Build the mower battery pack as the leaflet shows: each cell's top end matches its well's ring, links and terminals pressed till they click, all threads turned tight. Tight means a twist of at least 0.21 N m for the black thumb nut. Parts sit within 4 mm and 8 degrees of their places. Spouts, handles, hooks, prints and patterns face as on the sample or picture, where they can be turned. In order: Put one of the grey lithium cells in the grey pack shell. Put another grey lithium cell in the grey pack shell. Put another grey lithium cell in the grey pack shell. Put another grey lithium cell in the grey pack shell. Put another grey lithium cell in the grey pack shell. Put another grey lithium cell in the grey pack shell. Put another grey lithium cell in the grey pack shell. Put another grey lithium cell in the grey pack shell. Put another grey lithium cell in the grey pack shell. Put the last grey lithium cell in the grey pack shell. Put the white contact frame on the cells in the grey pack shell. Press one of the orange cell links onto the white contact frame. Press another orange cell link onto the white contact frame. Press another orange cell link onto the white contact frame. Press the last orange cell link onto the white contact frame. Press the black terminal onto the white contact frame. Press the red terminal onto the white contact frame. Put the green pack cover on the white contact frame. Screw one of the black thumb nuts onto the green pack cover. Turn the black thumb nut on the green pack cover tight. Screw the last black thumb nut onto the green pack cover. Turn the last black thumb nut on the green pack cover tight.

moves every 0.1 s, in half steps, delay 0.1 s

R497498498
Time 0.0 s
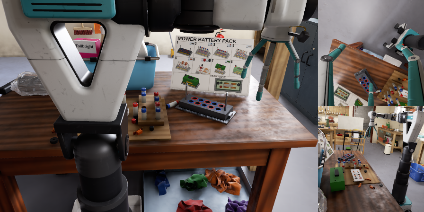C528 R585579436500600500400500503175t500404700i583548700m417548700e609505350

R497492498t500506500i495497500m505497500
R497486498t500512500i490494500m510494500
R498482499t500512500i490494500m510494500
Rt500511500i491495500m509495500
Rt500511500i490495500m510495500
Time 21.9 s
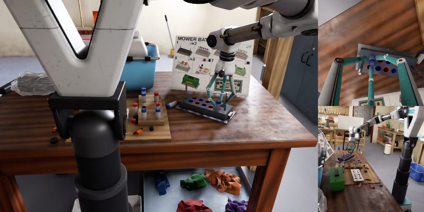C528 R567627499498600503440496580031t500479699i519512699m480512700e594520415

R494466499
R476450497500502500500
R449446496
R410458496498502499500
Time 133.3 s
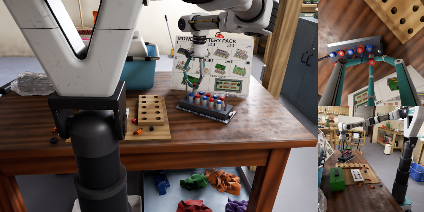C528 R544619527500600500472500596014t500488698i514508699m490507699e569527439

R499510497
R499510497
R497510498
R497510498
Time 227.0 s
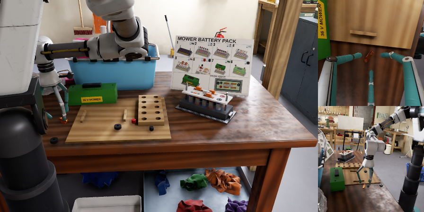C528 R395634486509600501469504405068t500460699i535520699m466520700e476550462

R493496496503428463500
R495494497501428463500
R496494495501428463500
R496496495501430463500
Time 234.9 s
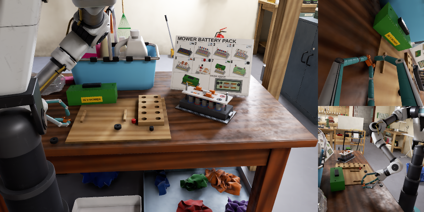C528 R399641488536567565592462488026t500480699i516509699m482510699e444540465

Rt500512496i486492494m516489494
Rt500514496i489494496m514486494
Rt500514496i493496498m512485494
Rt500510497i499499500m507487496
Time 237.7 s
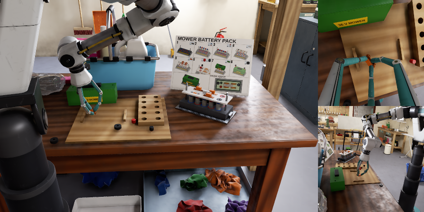C528 R430633494512598514576500435015t500481699i505503696m485509699e504524468

R582508518476546541500t500511497i496498499
R562518513483534529500i497499499m511486495
R540532507490520517500t500509498i500500499m509487496
R517532503t500507498i502501500m507489496
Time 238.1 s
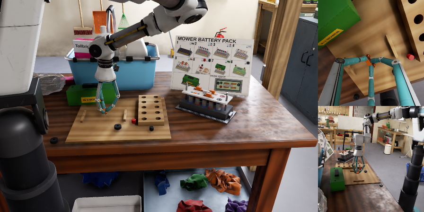C528 R443634496489599499555505416014t500481699i504502696m485509699e523520458

R504522500t500506499i503502501m506490497
Ri502501501m506491497
Rt500508498i499499500m508490496
Rm507490497
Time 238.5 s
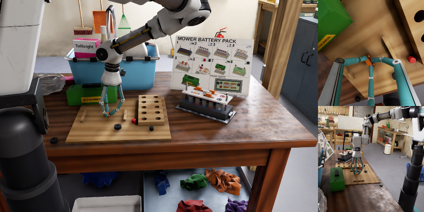C528 R445639497486599497551505414017t500480699i506504696m485509699e524522457

Rt500507498i499500500m506491497
Rt500506498i502501500m505492497
Rt500505499i503502501m504493498
Ri503502501m504494498
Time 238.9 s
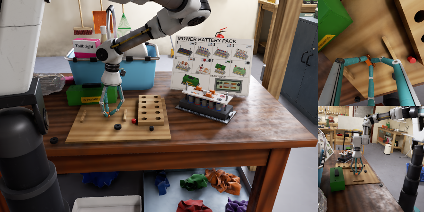C528 R445639497486599497551505414016t500481699i505503696m485509699e524522457

Rt500507498i499499500m508491497
Rt500509497i496498499m509490496
Ri497498499
R499498497t500507498m507490497
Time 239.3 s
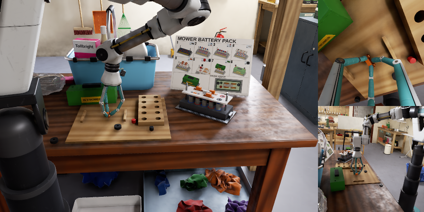C528 R445639497486599497551505414016t500481699i506503697m485510699e524522457

R499502497i501501500m506491497
R499508497502500501500t500506498
R498510496t500506499i502501501
R498508496i500499500m507490497
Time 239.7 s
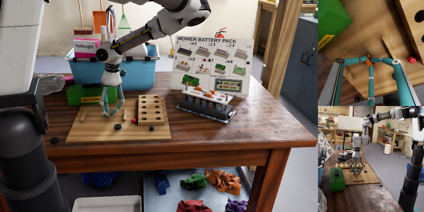C528 R445639497486599497551505414016t500481699i506504696m485510699e524522457

R498504496t500509498i497498499m509488496
Rt500508497i498499499m508489496
R499500497t500506498i501501500m506491497
Rt500504499i504503501m504492498
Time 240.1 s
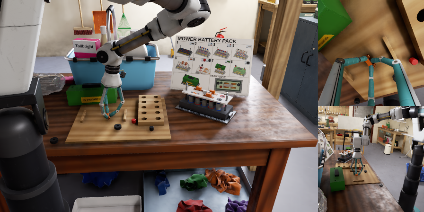C528 R445641497486599498551506414015t500481699i505503696m485510699e523523457

Rt500506499i501501501m506491498
Rt500509498i496498499m510488496
Rt500505499i497498499m505494498
Rt500500499i501500500m500500499
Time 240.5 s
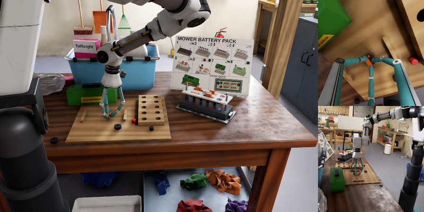C528 R445641497485599498551506414017t500481699i507504697m485510700e523523457

Rt500499500i503502500m499501500
Rt500498500i503502500m498501500
Rt500498500i503502500m498500500
Rt500497500i503502500m497501500
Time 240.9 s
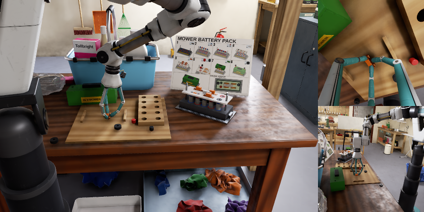C528 R445641497486599498551506414020t500480699i507504696m484511700e523523457

Rt500494500i511506502m494502500
Rt500496500i512507502
hold
Ri508504502
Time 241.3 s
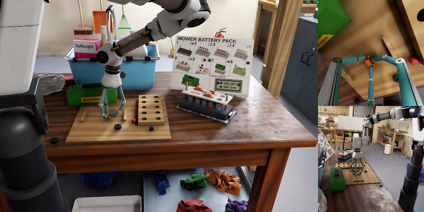C528 R445641497485599498551506414033t500474699i516509697m478513700e523523457

Ri507504502
Ri508504503
Ri509505503
Ri509505503
Ri510505503
hold
R502492497i511505503
R502480497
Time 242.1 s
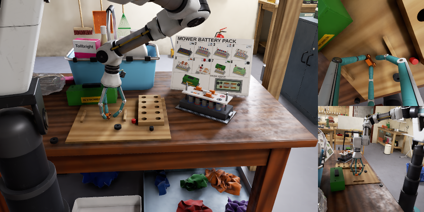C528 R444640497486599498551506414038t500474699i520512699m477513700e523523457

R499468497501500494500i510505502
R491460499501500482500i504502500
R482462499501498466500i495498499e445490542
R475474499503498448500i493497499
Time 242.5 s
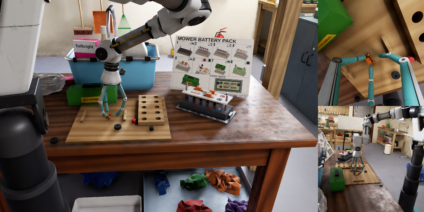C528 R445637496488599498551504414045t500474699i530517701m477513700e523521457

R473484498505498433500i494497499
R473490498505498424500
R472492497505498421500
R473494498505498421500
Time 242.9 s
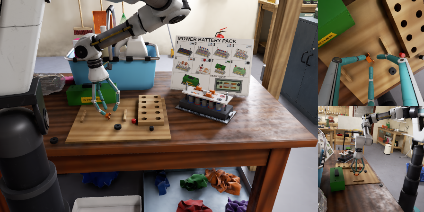C528 R443634497520598500551489415040t500474699i524514700m477513700e506522467

R473496498505498424500
R479498497506498431500
R481504496505498445500
R486512496502498464500
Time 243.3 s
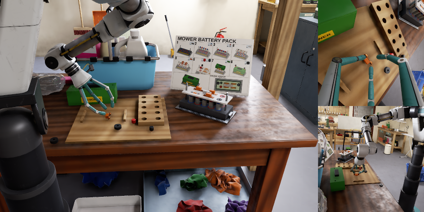C528 R442633497558581502543470415040t500474699i523513700m477513700e476528473

R489514498
hold
R499504497
R501500498501500498500
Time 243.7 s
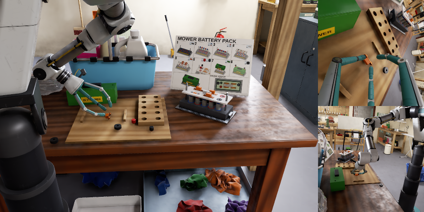C528 R441634497570571503539465415040t500474699i523513700m477513700e464532472

hold
hold
hold
hold
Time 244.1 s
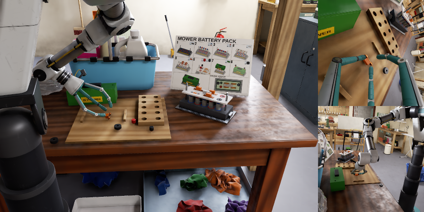C528 R441634497571570503539465415040t500474699i523513700m477513700e464533472

R502506497502498501500t500501500i496498499m503498499
R505516496t500509498i486492496m513492496
R509522496500498500500t500502500i496498499m503498499
R509522496500498500500t500509498i489493497m511493497
R506516497t500496501i507504502m493504502
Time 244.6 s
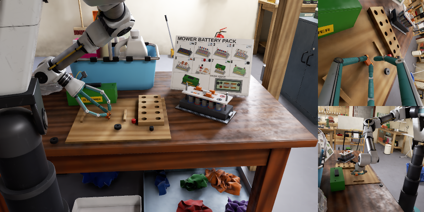C528 R442637497571571504539465415024t500479698i515509698m485509697e464534471

Rt500496501m491504503
Rt500493502m485505504
Rt500498501m483505505
Rm481505505
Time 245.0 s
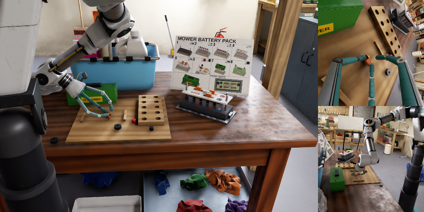C528 R442638497571571504540465415029t500475700i521512699m490510696e464535471

Rm479506506
R504500493t500499500i502501500m475507506e501494503
R508490491m473508507
R508488491m471508506
R508490491497500501500m472508506
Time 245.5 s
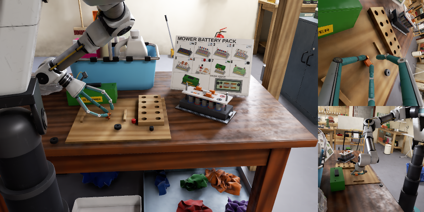C528 R443637497571571504540465415039t500474700i522513699m477513700e464533471

Rm502500499
Rm507498499
Rm512497498
Rm509497498
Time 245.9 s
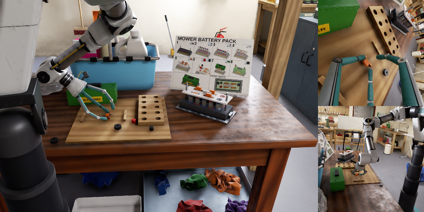C528 R444636496570571503540464416044t500474700i523513699m470515701e466532472

hold
Rm503499499
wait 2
R496502500503502499500
R494508499503504499500
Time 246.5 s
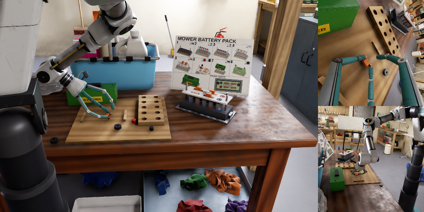C528 R444636496570571503540464416039t500474700i523513699m477513699e466532472

R494512499
R496514500
R497510498
hold
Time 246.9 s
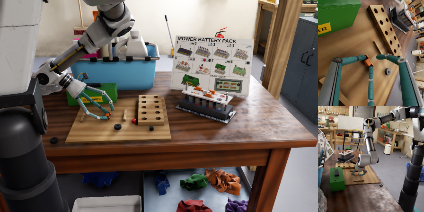C528 R443638497571571503539465415039t500474700i523513699m477513699e464534471

hold
hold
Rt500510500i510506500m507496500
Rt500509500
Rt500507500
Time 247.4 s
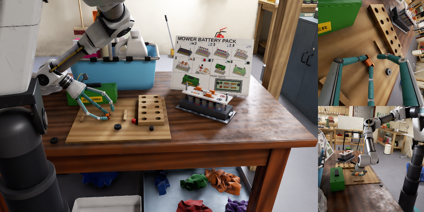C528 R443639496571571503539465415037t500480700i528516700m481511700e463534471

Rt500503500m504497500
Rt500505500m506495499
Rt500506500m509493498
Rm510491497
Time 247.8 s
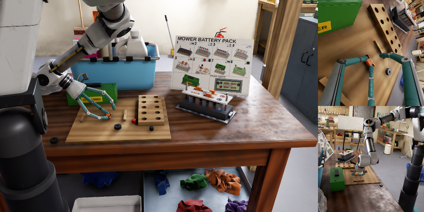C528 R443639496571571503539465415037t500483701i533519699m483511700e463534471

Rm511489496
Rm510487495
hold
hold
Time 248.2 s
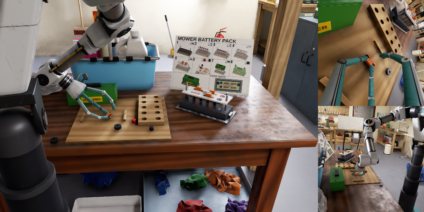C528 R443639496571571503539465415036t500482701i533519699m485510700e463534471

hold
R501480498
R504464500502502501500
R522454502509510505500
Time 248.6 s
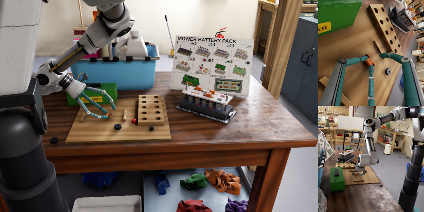C528 R443638496571571503539465415036t500481702i533519699m486510700e464534471

R544454505520520509500
R571456509534532518500
R592460513544544524500
R606460514550550529500
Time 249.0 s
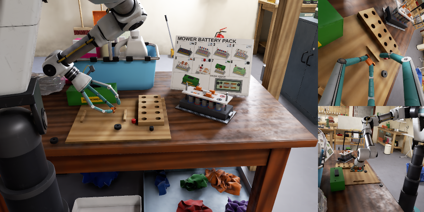C528 R448632497568574504533475409036t500481702i533519699m486509699e474529473

R613460513553554531500
R614460511554554530500
R616462512554554530500e659462443
R616462512554554530500e652462432
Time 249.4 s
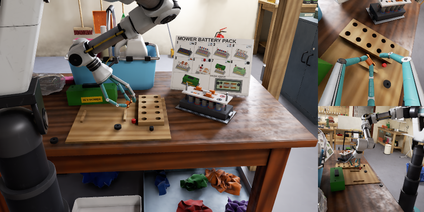C528 R468626501555583510503510401036t500481702i533519699m486509699e502523469

R613462513556554531500e646460421
R614462511556556531500
R614464511554556530500
R614464511554554530500
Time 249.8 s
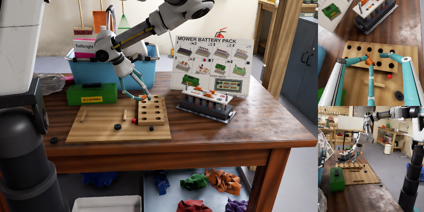C528 R486621504544587521469537412036t500481702i533519699m486509699e526517457

R614464511554554530500
R612464510556554531500
R612464510556554531500
R612466510556554531500
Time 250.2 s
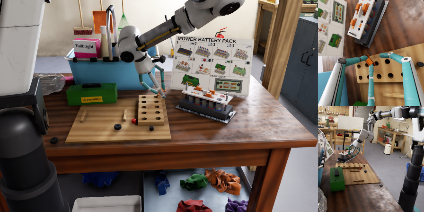C528 R504615507538586535438552441036t500481702i533519699m486509699e543511441

R611466512556554531500
R611468512556554531500
R610468511556554531500
R603474510556554531500
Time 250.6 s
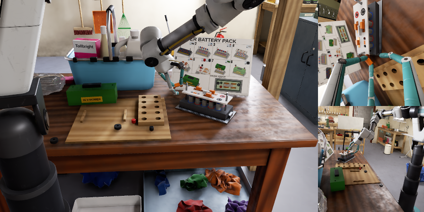C528 R522610510537579550417552479036t500481702i533519699m486509699e553505426

R594486509553550529500
R577518508542540523500
R556550507528526516500
R533564503
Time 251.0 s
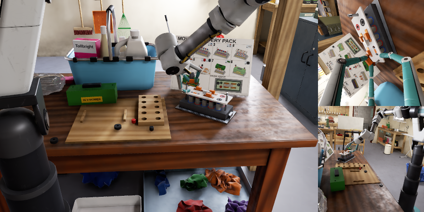C528 R537609513540569560409539515036t500481702i533519699m486509699e557501419

R514558499
R504536498
hold
hold
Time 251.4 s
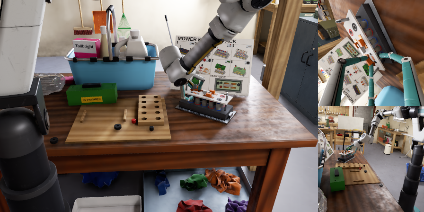C528 R540618513540568561409536520036t500481702i533519699m486509699e556505421

hold
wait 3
R496500500504506500500
R495500501509512501500
R492502502512516503500
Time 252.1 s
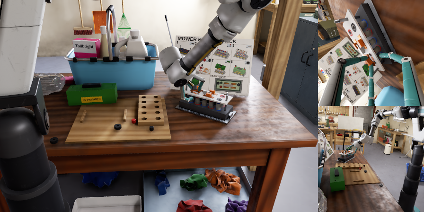C528 R540618514541568561409536521036t500481702i533519699m486509699e555506422

R494502503512516503500
R495500501508512502500
hold
hold
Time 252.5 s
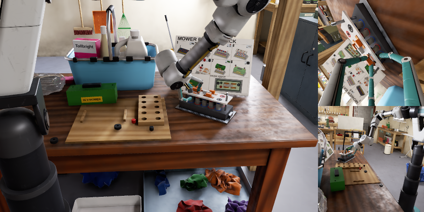C528 R540619514544565562410534529036t500481702i533519699m486509699e554508425

hold
R497498498
R497500498
R498504499
R499506497e495502509
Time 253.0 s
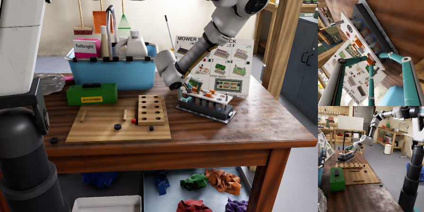C528 R540619515546565561411533531036t500481702i533519699m486509699e554509425

R499508497e494502510
R498508499
R499508497
R499506497
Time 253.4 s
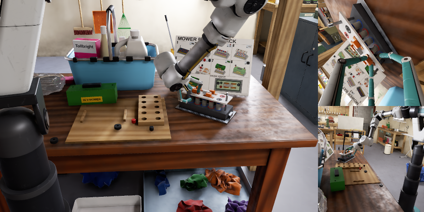C528 R540621515546565561411533531036t500481702i533519699m486509699e553509426

hold
hold
R499508497
R499516497
R499524497
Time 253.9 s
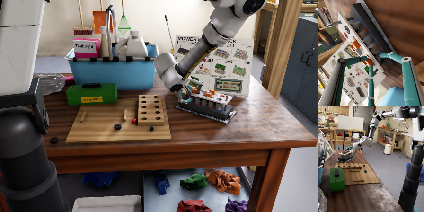C528 R540621515546564562411533531037t500480702i533519699m486509699e552510427

R499528497m499501500
R499526497m499503501
Rm499505501
R499518497t500507499m500505501
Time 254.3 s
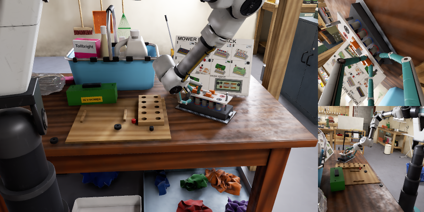C528 R539622515547563562412534532038t500479702i533519699m484508699e552511428

R499510497m501505501
R499502497m503504501
R499498497
R497496498
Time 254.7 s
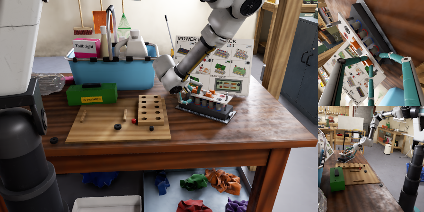C528 R540622515547563562412534532038t500481701i533519699m483510700e552511428

Rm501496498
Rm501493497
Rm500490497
Rm501489497
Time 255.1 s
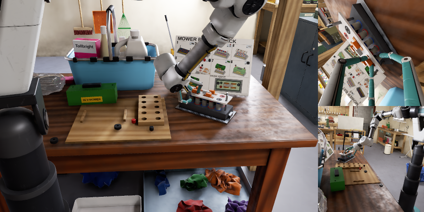C528 R540622515546564561411533532037t500481702i533519699m484511699e552510427

Rm502489498
R497504498m504491498
R499512497
R499518497
